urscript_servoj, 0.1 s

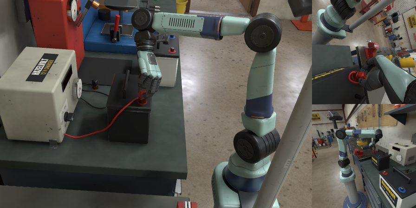R joints -38 14 32 85 27 102 -153, 103 403 219, -17 33 -93, -80 -60 -7, 15, tips 15 32 124, 24 62 125, 6 61 126, -10 43 55, -22 42 51. Camera -771 371 824, 80 -1 -60, 3 -100 6
servoj([-0.6601, 0.2492, 0.5665, 1.4792, 0.4643, 1.7746, -2.6697])
rq_move(216)
set_thumb([0.015, 0.032, 0.124])
set_index([0.024, 0.062, 0.125])
set_middle([0.006, 0.061, 0.126])
set_ring([-0.010, 0.043, 0.055])
set_little([-0.022, 0.042, 0.051])

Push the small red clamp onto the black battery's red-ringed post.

servoj([-0.6587, 0.2558, 0.5661, 1.5153, 0.4563, 1.7382, -2.6897])
rq_move(255)
set_thumb([0.017, 0.055, 0.116])
set_index([0.022, 0.051, 0.121])
set_middle([0.005, 0.048, 0.120])
set_ring([-0.010, 0.044, 0.055])
